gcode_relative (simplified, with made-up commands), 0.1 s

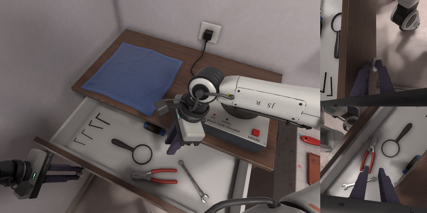R 281 -305 195, -7 28 -96, 96 -22 -14, 24. L 349 26 61, -1 -51 -86, -76 57 -32, 18. Camera 120 -206 718, 50 -19 -84, -35 -94 1

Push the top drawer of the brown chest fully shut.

T2 G91 G1 X8.4 Y-7.4 Z0.0 A0.0 B0.0 C0.0 S0.1
